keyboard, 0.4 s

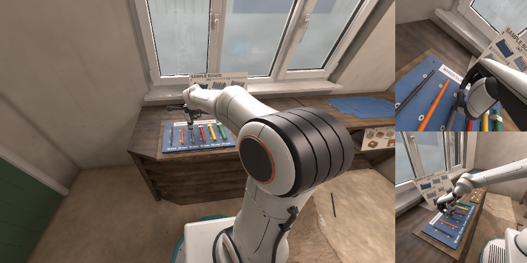R -47 512 619, 1 100 0, -13 0 99, 0, tips 25 51 154, 26 80 156, 9 64 89, -14 60 80, -31 59 73. Base. Head -7 42. Camera 578, 0 67 74, 100 0 0

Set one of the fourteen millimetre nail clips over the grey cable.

> d2
